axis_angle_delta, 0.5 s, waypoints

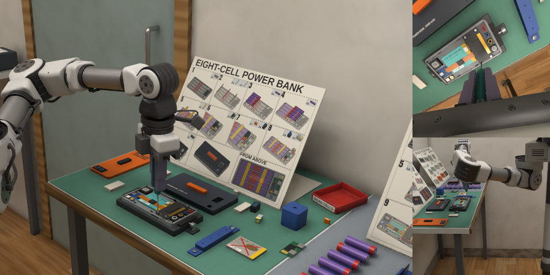R 592 -26 951, 0 0 -100, -6 -100 0, 14. Base. Camera 132 -912 1466, 51 77 -38, 84 -53 3

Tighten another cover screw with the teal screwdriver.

position: 0.0 -0.1 0.4; rotation: 0.00 0.00 -1.00 36.9; gripper: 0.0
base: 0.0 0.0 0.0
